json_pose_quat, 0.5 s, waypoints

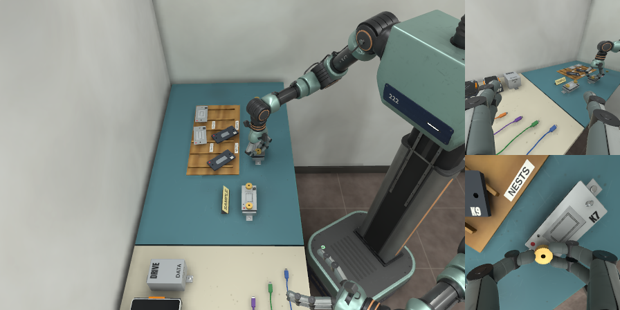R 374 -414 36, 0 0 -100, -97 -24 0, 18, tips 0 -18 129, 12 16 130, -12 18 131. L 573 163 225, 37 -91 -18, -93 -38 0, 126, tips 0 75 145, 12 -74 147, -12 -74 147. Base. Camera 878 389 1095, -29 -60 -75, -88 47 -4
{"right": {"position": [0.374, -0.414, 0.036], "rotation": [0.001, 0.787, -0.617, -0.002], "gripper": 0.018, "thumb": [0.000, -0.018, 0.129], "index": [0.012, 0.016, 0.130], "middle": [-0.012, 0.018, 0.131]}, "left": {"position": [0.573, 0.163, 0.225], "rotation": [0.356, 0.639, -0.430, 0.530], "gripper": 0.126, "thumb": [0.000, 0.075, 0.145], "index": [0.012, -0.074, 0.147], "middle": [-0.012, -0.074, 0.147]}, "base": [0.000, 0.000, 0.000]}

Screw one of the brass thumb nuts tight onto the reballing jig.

{"right": {"position": [0.374, -0.413, 0.036], "rotation": [0.000, 0.888, -0.460, -0.003], "gripper": 0.028, "thumb": [0.000, -0.023, 0.129], "index": [0.012, 0.021, 0.130], "middle": [-0.012, 0.022, 0.131]}}
